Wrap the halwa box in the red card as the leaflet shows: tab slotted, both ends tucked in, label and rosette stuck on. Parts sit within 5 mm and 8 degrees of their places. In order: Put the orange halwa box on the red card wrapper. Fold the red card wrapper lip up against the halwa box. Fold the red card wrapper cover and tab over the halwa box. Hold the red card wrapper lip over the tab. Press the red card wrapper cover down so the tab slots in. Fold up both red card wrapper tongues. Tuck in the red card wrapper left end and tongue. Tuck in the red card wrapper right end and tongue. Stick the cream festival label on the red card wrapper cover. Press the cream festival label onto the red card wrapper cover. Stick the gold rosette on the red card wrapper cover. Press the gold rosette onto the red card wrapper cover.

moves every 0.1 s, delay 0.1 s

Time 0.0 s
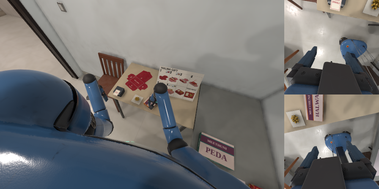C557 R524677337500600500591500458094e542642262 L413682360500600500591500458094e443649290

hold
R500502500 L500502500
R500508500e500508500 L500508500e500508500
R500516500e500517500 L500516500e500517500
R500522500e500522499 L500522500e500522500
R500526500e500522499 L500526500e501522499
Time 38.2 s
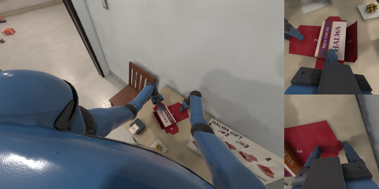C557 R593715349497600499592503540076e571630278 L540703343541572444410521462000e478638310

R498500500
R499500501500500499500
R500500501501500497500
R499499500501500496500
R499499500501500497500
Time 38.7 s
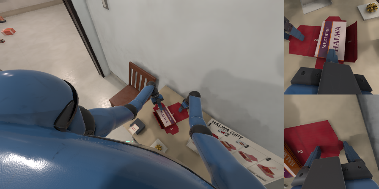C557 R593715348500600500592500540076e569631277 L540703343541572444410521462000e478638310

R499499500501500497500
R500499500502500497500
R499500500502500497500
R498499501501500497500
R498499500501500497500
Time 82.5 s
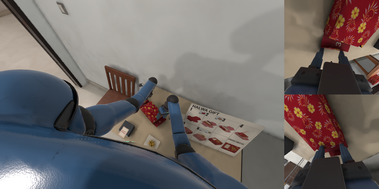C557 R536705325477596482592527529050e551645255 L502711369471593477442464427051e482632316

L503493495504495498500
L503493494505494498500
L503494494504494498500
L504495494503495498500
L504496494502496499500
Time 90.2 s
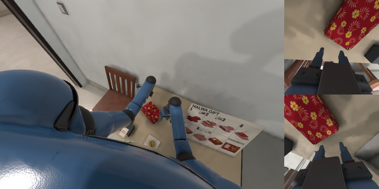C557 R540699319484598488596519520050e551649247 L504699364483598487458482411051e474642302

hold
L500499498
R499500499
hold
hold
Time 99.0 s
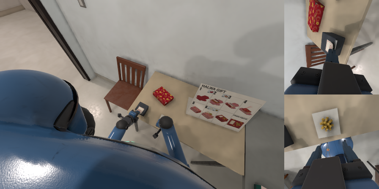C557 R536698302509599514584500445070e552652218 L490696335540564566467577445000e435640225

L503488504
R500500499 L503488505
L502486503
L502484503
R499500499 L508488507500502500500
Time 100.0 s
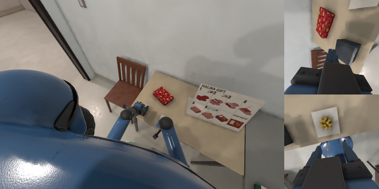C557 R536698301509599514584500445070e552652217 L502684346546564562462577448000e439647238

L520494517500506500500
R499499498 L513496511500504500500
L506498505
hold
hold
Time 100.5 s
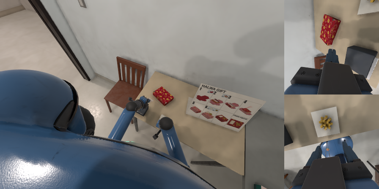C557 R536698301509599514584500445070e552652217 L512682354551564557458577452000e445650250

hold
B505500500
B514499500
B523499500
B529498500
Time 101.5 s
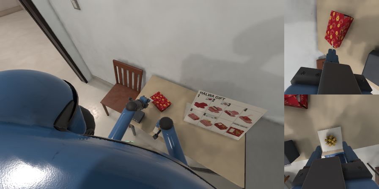C557 R535699300509599513584500445070e552652216 L511682353551565557457576451000e444650248

hold
hold
hold
hold
hold
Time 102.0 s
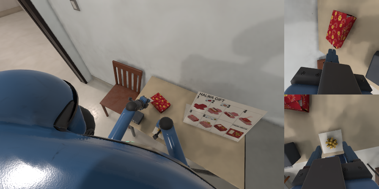C557 R536698301509599514584500445070e553652218 L512681354551564557458577452000e445651250

L510503509500503500500
R499499499 L520505517500505500500
L529507525500508500500
L534508529500509500500
R499500500 L533510529500509500500
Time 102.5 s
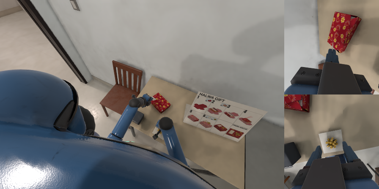C557 R536698301509599514584500445070e552652217 L519684361555564553454577455000e450652259

L529512525500508500500
L519513516500505500500
R499499499501500499500 L509513507
L502509502500501500500
R500499499500500500500
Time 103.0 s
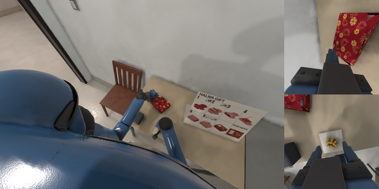C557 R535698300510599514584500445070e552652216 L532691371561564547449577461000e458652274

hold
hold
L500503498
L500505495500499500500
L499506496
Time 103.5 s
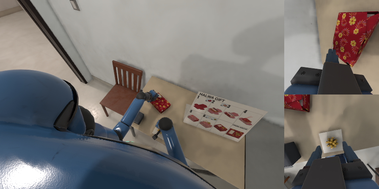C557 R535698300510599514584500445070e552652216 L532692371561564546449577461000e458652274

L499505499
L500504500
R500500500 L500504500499500501500
L500505499495500506500
L499505499491500511500
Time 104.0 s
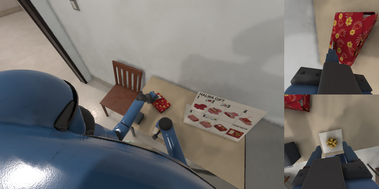C557 R535698300510599514584500445070e552652217 L532695371560565546449576460000e458652274

L499505499489501514500
L499506499489501515500
L499507499489500515500
L499507499489500515500
L499506499488500515500
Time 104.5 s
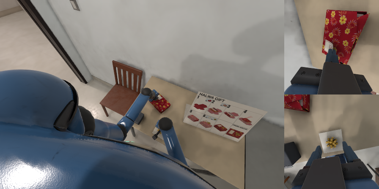C557 R535698300510599514584500445070e552652217 L531698370541585532432552448000e464650284

L499505499488500514500
L499505500489500514500
L499504500490500514540
L499502500493500509540
L499502499497500503540
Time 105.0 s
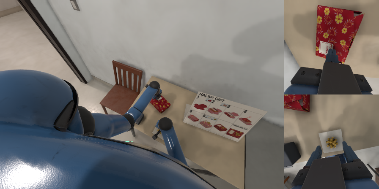C557 R535698301510599514584500445070e552652217 L531701370516598513422521440000e475644297

L499502499500500500540
L500500500501500499532
hold
L500499500500500500500
hold
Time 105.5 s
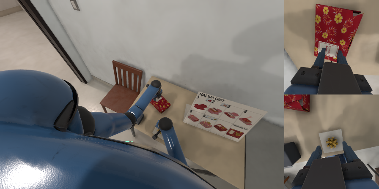C557 R535698300510599514584500445070e553652217 L531701370514598511422518440041e476644298

L500500500
hold
hold
hold
hold
R503500510502502504460 L505500498498500502491
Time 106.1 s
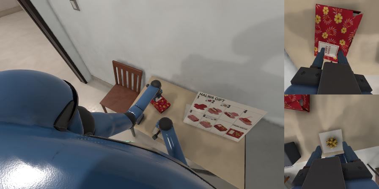C557 R535698300510599514584500445070e553652217 L531701370514598510422517440045e476643298

R506500522504503507460 L510500495495500504500
R508499532506504510460 L514499493493500505500
R509499538507505513460 L516500492492500506500
R510499541507506514460 L516500491493500505500
R510499541508506514464 L513501491494500503500
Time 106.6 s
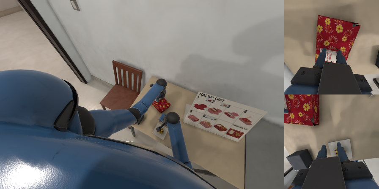C557 R539698316493597523577520440029e551652222 L537702366505600500421504439036e483639303

R510498541508507514500 L510502492
R510498541508507514500 L506502495
R510497542508506514500 L502501497500500500500
R511497542508506514500
R511499540508506513500 L500500500
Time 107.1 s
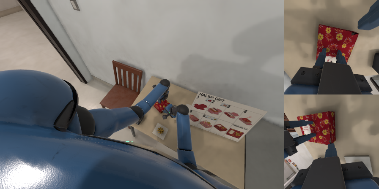C557 R545697339472588539561548436000e553651235 L541702363503600496421500439036e487636305

R510503535507505512500
R506510522505503508500
R502515509502502503500
R499513501 L500502499
R499508499501500500500 L500504499
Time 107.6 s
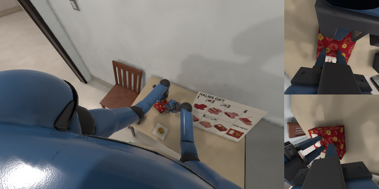C557 R549702352462579548548561437000e556649245 L541703363503600496421500439036e487636305

R499506499 L500504500
R500505499 L500503500
R500505499 L500503501
hold
hold
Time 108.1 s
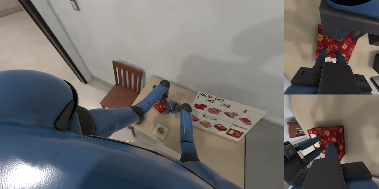C557 R549703352462578549548562438000e556649246 L541704364503600496421500439036e488636306

hold
L499502502
L498502503
L497502504
L497502504
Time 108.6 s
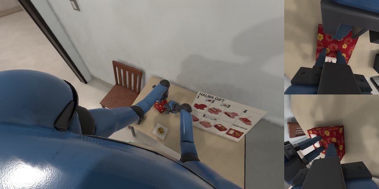C557 R549703352462578549548562438000e556649246 L541704364503600496421500438036e487636306

L496502502
L495502501
L496502501
L496502501
L496502501
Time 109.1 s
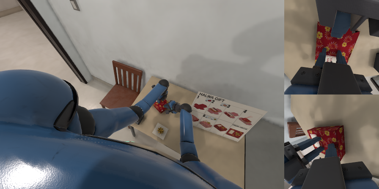C557 R549703352462578549548562438000e556649245 L539704365504600496421500439036e486637306

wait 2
R500505499 L497502502
R500506499
L496502502
hold
L496502503
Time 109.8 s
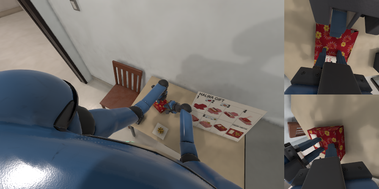C557 R548703353462578550548563438000e556649246 L539704364504600495421500439036e486637306

L495502503
hold
hold
hold
L500501501
L502499499
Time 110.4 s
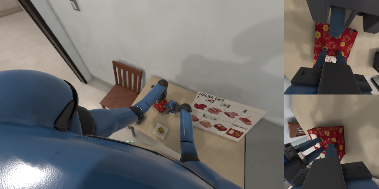C557 R548703353462578550548563439000e556649246 L538704364504600495421500439036e485637306

R501502499 L501497499
R500498499 L498495503501500501490
R500490499 L487497514502500502500
R499482497499500499500 L478500523504500504500
R497485488498498496500 L483504516
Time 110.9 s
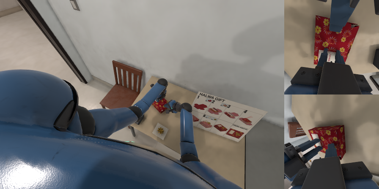C557 R548700352462579549548562438000e555649245 L534703367501600498421500439026e485637305

R494493478496497492500 L494507506
R491497469494496489500 L499505500
R490498463493495488500
R490500461493494487500 L500501500
R490502461492494487500 L501498500
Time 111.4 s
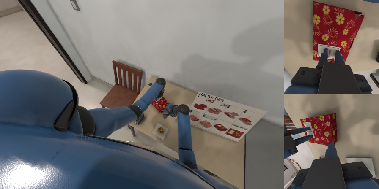C557 R545696337474589539562546436000e553651236 L532704371500600500421500439026e484637308

R490502460492494486500 L504497502
R489503459492494486540 L507498504
R489503459492493487540 L505502503
R490503460492494487540 L503506501
R491503463493495487540
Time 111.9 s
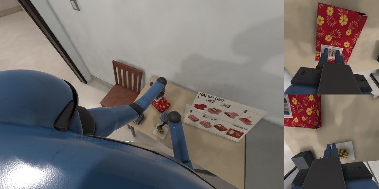C557 R539698314495597523578518440012e551652223 L534704372500600500421499439026e486635309

R492503469494495489540
R495502478495496492537 L500501500
R497502485496498495500 L501498501
R498501492498499498500 L505497503
L507498504
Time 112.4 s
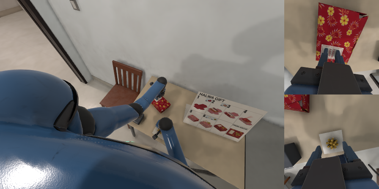C557 R535699301510598515583500445071e552652216 L534704372500600500421499439026e486635309

L505502503
L502505502
L500505501
L499503500
L499499500
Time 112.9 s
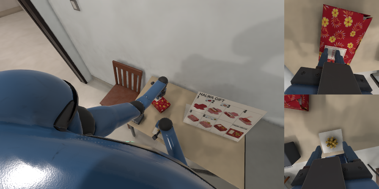C557 R535699301509598515583500445071e553652217 L537704374500600500421500439026e489632312

L499493500
L500482500
L500476499
L500483499
hold
